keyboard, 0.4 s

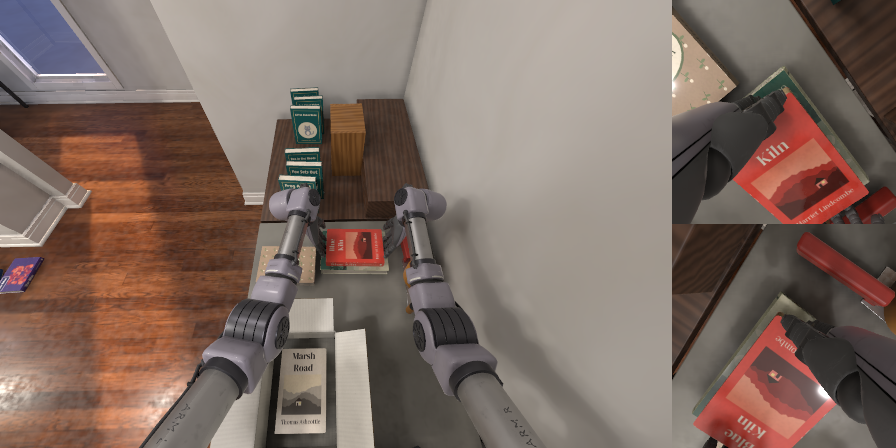R 105 702 404, -91 41 1, 41 91 0, 32, tips 56 104 75, 31 145 95, 5 156 99, -20 147 95, -44 120 88. L 18 696 406, 94 34 -1, 34 -94 -1, 32, tips 56 -104 74, 31 -145 94, 5 -156 99, -20 -146 95, -44 -123 85. Base. Head 0 58. Camera 837, 0 85 53, 100 0 0

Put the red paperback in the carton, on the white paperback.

R> a2 r45 w5 x15 index -1 -2 2 middle 0 -2 2 ring 1 -2 2 L> d4 r44 w4 j1 x15 index 0 1 1 middle 0 3 4 ring 0 1 1
